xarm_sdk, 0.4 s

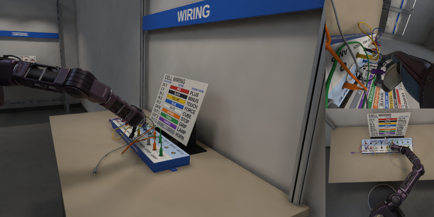R 484 -526 123, 83 -27 -48, 39 91 17, 2, tips 13 28 90, 20 47 92, 6 38 52, -9 36 47, -18 35 43. Base. Camera -501 -1035 481, 89 38 -25, 40 -92 3
arm.set_servo_cartesian([483.7, -526.2, 123.4, 161.0, 59.4, 140.4])
arm.set_gripper_position(17)
arm.move_thumb(12.9, 28.3, 90.4)
arm.move_index(20.1, 46.9, 92.4)
arm.move_middle(5.7, 38.1, 52.0)
arm.move_ring(-8.8, 36.5, 46.6)
arm.move_little(-18.2, 34.8, 42.8)
base.move(0.0, 0.0, 0.0)

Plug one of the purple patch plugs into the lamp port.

arm.set_servo_cartesian([481.9, -529.4, 123.8, 159.4, 59.3, 133.0])
arm.set_gripper_position(0)
arm.move_thumb(15.5, 37.9, 86.4)
arm.move_index(17.6, 37.5, 86.9)
arm.move_middle(5.7, 38.1, 51.9)
arm.move_ring(-9.1, 35.9, 46.8)
arm.move_little(-17.8, 34.9, 43.2)
base.move(0.0, -0.1, 0.0)
